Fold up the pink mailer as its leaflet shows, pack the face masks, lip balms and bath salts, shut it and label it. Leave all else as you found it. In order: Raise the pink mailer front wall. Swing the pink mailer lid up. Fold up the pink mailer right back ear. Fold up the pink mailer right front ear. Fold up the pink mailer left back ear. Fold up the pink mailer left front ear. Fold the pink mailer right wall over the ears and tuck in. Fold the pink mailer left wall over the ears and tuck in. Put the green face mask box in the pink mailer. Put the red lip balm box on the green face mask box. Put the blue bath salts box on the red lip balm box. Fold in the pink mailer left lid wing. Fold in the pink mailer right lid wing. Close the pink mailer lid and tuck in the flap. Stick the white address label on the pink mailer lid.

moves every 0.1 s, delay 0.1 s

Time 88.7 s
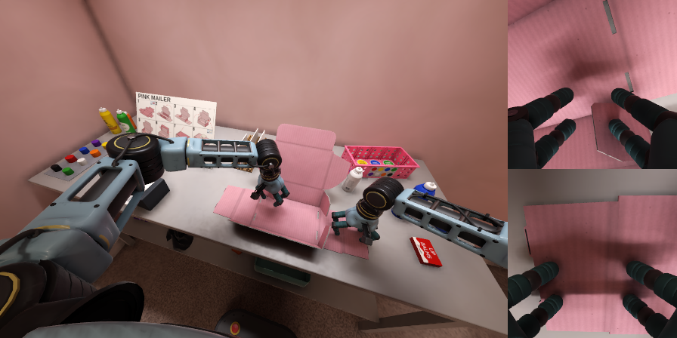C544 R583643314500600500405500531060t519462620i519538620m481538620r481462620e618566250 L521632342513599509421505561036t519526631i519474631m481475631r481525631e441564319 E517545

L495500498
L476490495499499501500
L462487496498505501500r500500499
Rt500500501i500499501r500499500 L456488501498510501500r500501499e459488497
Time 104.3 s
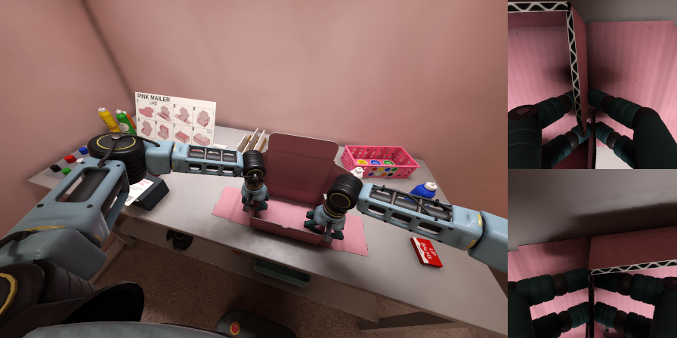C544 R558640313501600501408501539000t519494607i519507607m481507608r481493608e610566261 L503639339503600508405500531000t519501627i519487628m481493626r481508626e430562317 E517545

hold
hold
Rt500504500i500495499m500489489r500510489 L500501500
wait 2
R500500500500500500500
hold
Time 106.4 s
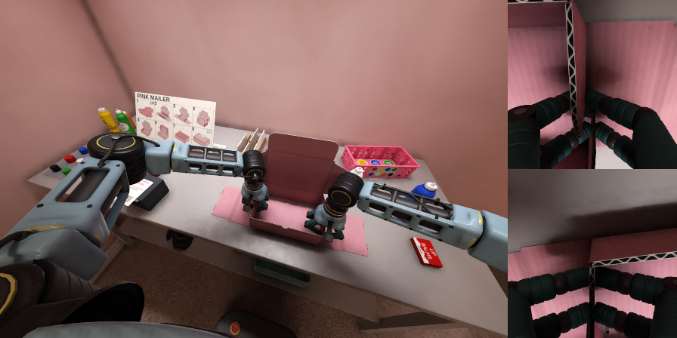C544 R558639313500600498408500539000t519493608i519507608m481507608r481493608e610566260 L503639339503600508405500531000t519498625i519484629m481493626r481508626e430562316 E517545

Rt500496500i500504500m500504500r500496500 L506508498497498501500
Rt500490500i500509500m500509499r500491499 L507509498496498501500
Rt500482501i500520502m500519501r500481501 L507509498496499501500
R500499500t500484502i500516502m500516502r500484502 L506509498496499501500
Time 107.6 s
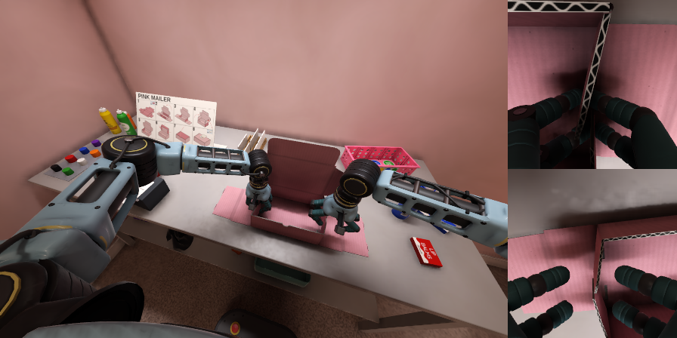C544 R562625314499600503407498537036t519474611i519526611m481526610r481474611e614560257 L506641339501600501404501528000t519498626i519485628m481494625r481508625e436564318 E517545

R575520499502481522500 L502511499495500502500
R571535492502479524500 L502510499496499502500
R562543488502480523500 Lr500495498
R543536489502484517500 L502510498
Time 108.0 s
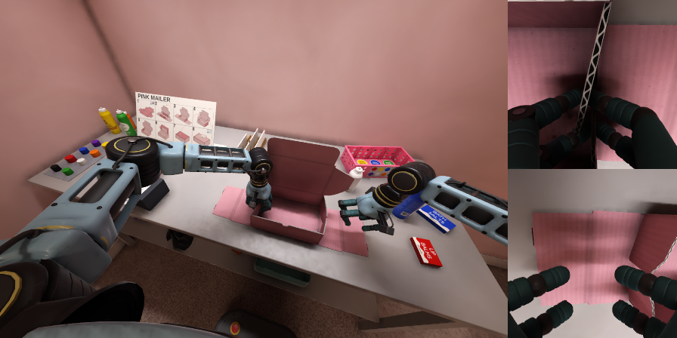C544 R582629314477597501405477519036t519474611i519526611m481526610r481474611e622562243 L506641339500600495404501529000t519498626i519485628m481495625r481509625e437565318 E517545

R525523493502491510500
Lt500491495m500506497
Li500504500m500506497
Lm500507497
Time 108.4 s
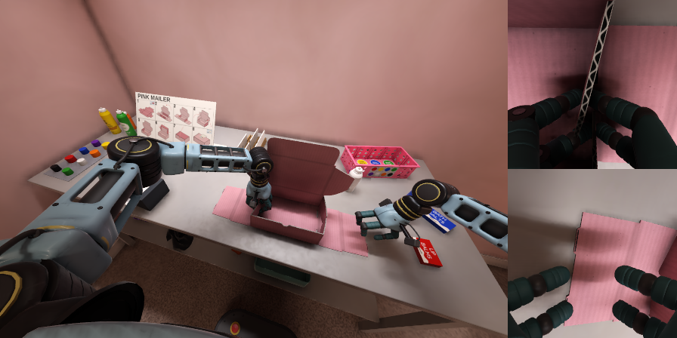C544 R593638311462593498408462506036t519474611i519526611m481526610r481474611e623567239 L506641339499600494404501528000t519498626i519485628m481495625r481510625e437565318 E517545

R500500500
hold
hold
R500500501
R500501502
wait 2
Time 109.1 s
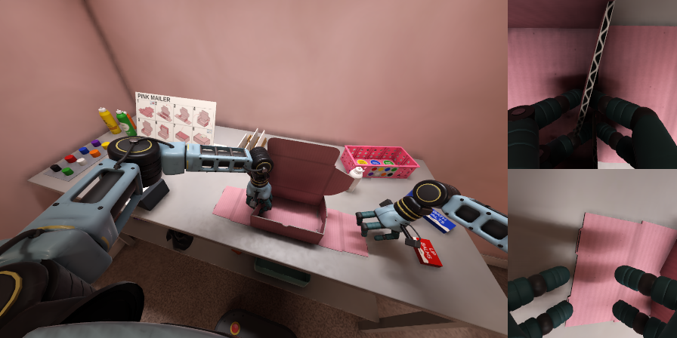C544 R593638311462593499408462506036t519474611i519526611m481526610r481474611e623567239 L506641339499600494404501528000t519498626i519485628m481496625r481510625e437565318 E517545

hold
R500500500 L501511499
L501513499
hold
hold
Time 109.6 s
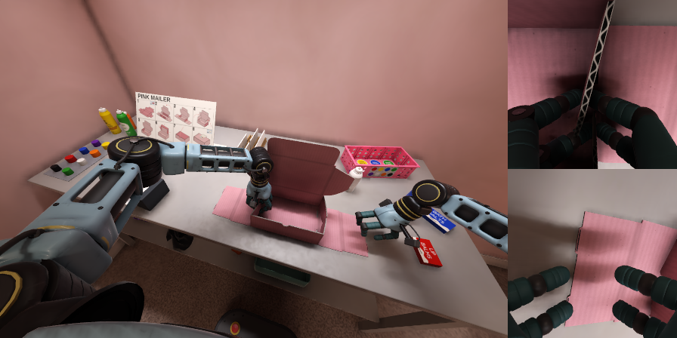C544 R593638311462593499408462506036t519474611i519526611m481526610r481474611e623567239 L506642339499600494404501528000t519498626i519485627m481496625r481510625e437565318 E517545

hold
R499510500500499500500
R498518500
R498520499
R498517500
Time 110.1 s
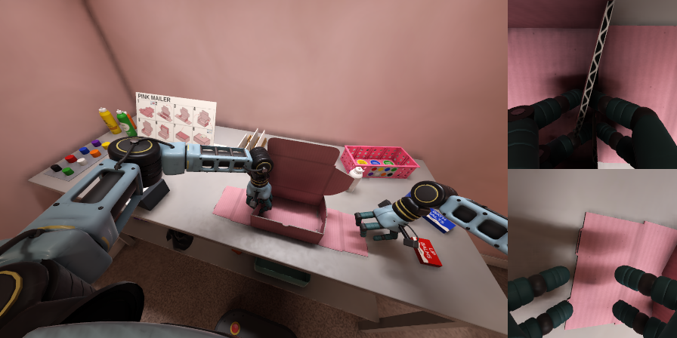C544 R593640311462593499408462506036t519474611i519526611m481526610r481474611e623568240 L506642339500600494404501528000t519498626i519485627m481496625r481510625e437565318 E517545

R494510502
R489505504501500500500
R489500503508502499500
R492497502515504499500r500499501
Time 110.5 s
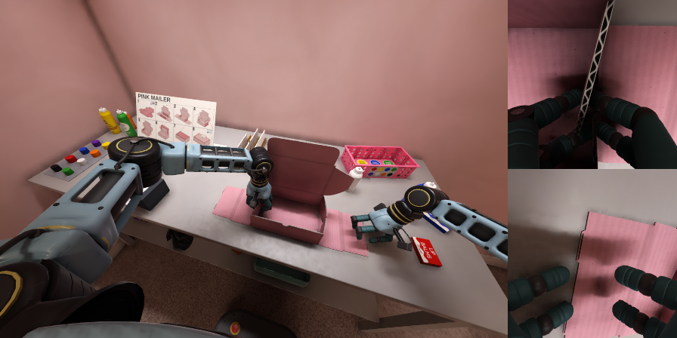C544 R591644312462593499407463505036t519474611i519526611m481526610r481474610e622569241 L506642339500600494404501528000t519498626i519485627m481496625r481510625e437565318 E517545

R493496501521504499500
R493495500524504499500 Lr500496499
R494495501525506498500r500502498 Li500502500
R493496501524508498500r500503497 L500512499501500501500t500492496
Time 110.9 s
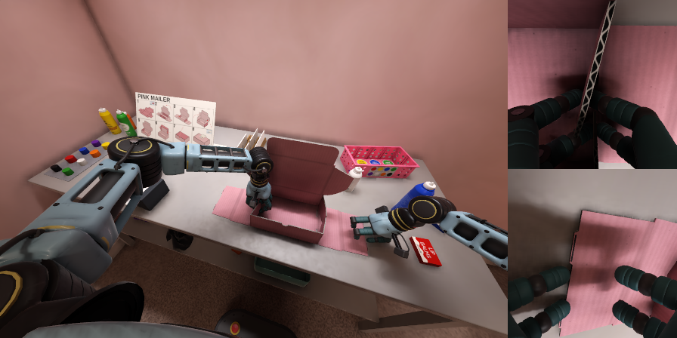C544 R590643312465592517407464503036t519474611i519526611m481526610r481471613e624568232 L506642339499600494404501528000t519498626i519485627m481496625r481511625e437565319 E517545

R493496502521511497500r500504496 L500512499503500500500
R493496503517513498500r500504496 L500511499506500499500
R492496504513517498500r500504496 L500511498509499498500r500497499
R492496505510521498500 L500510498510499498500
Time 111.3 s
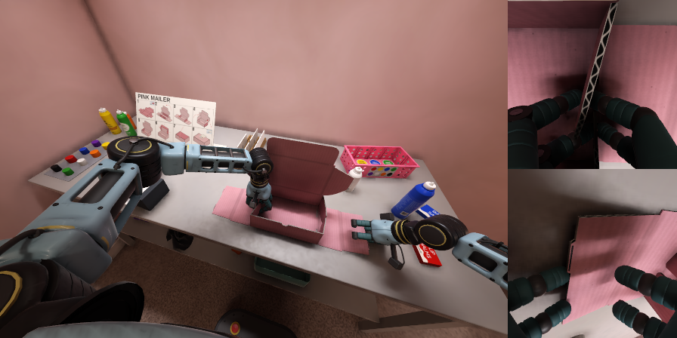C544 R589642313471587541406466505036t519474611i519526611m481526610r481472612e626567223 L506642339500600497404501529000t519498626i519484626m481496625r481511625e436565318 E517545

R492497506506524499500r500503497e500500499 L499510499511499498500
R494497507503525500500 L499509499511499497500t500494497m500506497
R496497506500525501500 L499509499511499497500
R498497506498523502500 L499509499511499497500m500507496
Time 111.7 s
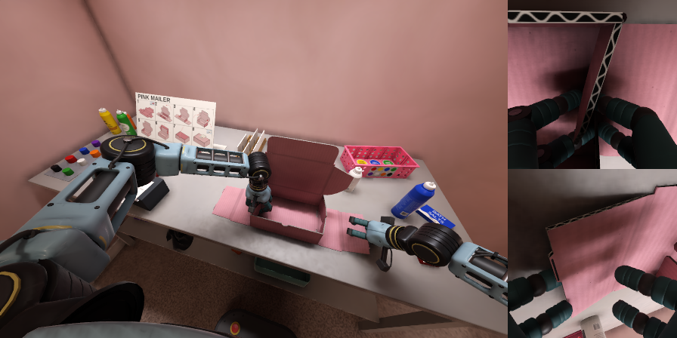C544 R589641314483583552408467522037t519473611i519526611m481526610r481474611e626567221 L506642339502600505404500529000t518498626i519484626m481497625r481512626e433564318 E517545

R498498505498517502500 Li500501501r500496499
L500510500506499499500r500497499
Lt500495498
Rt500501499r500500501 L500510500
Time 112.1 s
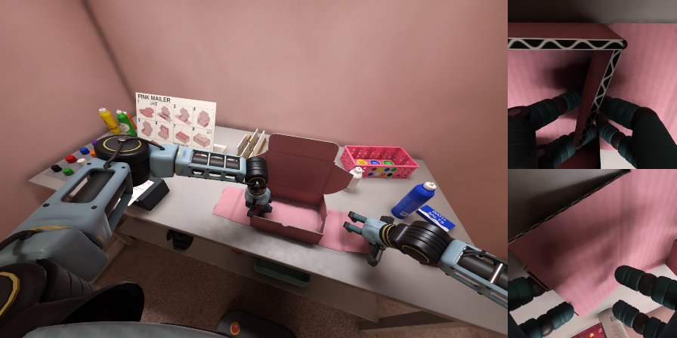C544 R589640315493584554416466542037t519473611i519526611m481526610r481475609e626568223 L506641339505599514404501529000t518498625i519484625m481498624r481513626e432564318 E517545

hold
Rr500499501
R498497501499500501500r500499501
R495484503494501507500r500499502
R489469506488501513500r500498502
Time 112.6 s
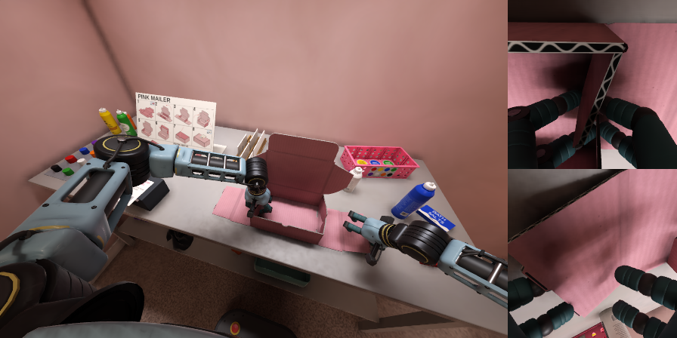C544 R589640316494584554417466544037t519473611i519526611m481526610r481475609e626568223 L506641339505599515404501529000t518498625i519484625m481498624r481513627e431564317 E517545

R479459508481494515500
R469456510478485514500
R460458510478477512500
R454461511481474509500
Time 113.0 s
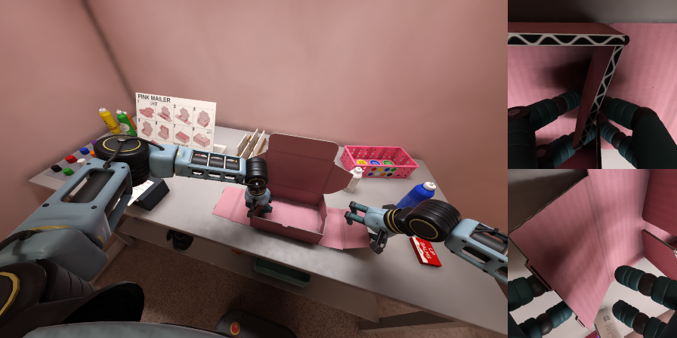C544 R584630317482590540420463546037t519473611i519526611m481526610r481474611e626566227 L506641339505599515404501529000t518498625i519484625m481498624r481514627e431564318 E517545

R450465511484476506500e484493552
R447470511488479504500
R445477513492485503500
R444485514496491504500
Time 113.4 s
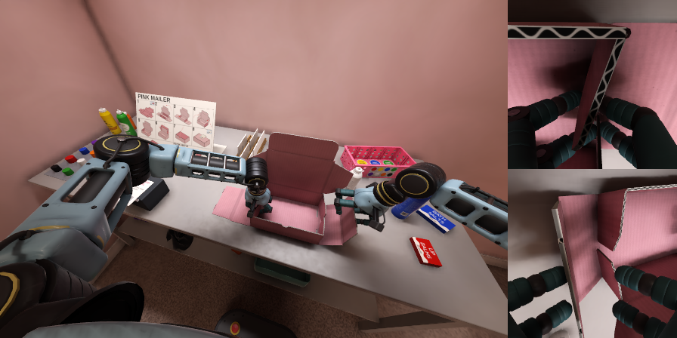C544 R570619320467593517413463532036t519474610i519526611m481526610r481473611e622564242 L506641339505599515404501529000t518498625i519484625m481498624r481514627e431563317 E517545

R444495515500496509500
R447506515504498515500
R455522513505500518500
R466533510505500517500
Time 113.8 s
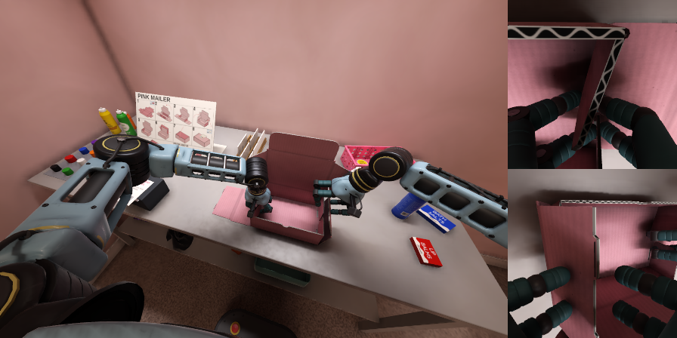C544 R553616324460591512413458526036t519474610i519526611m481526610r481473611e616565253 L506641338506599515404501529000t518498625i519484625m481498624r481514627e432563317 E517545

R479530506t500499501e495519500
R489520503
hold
hold
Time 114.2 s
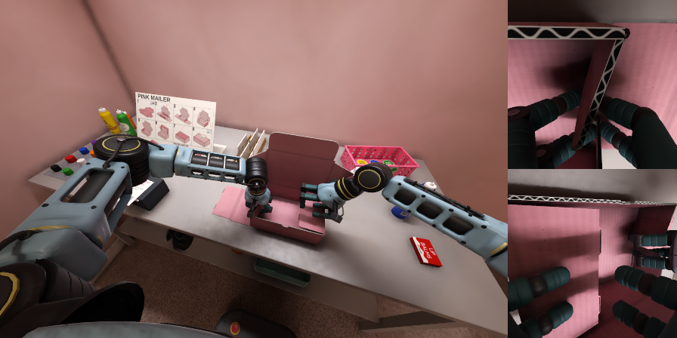C544 R544624326447584515420445524036t519474610i519526611m481526610r481474610e614572254 L506641338506599515404501529000t518498625i519484625m481498624r481514627e431563317 E517545

hold
hold
R513490497499500498500
R527479493499500496500
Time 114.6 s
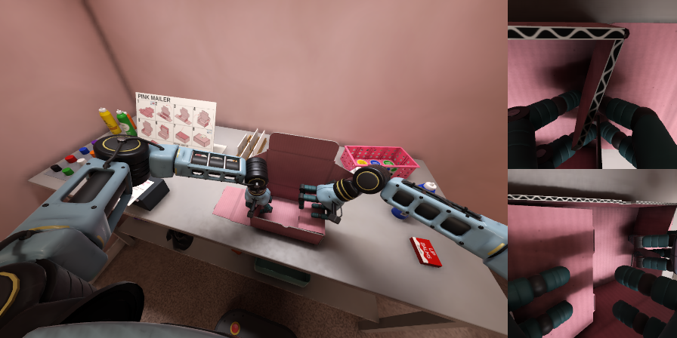C544 R544624326447583516420445523036t519474610i519526611m481526610r481474610e614572254 L506641338506599515404501529000t518498625i519484625m481498624r481514627e432564317 E517545

R542475489498500494500
R552479485498500494500r500499501
R557486484
R560491483
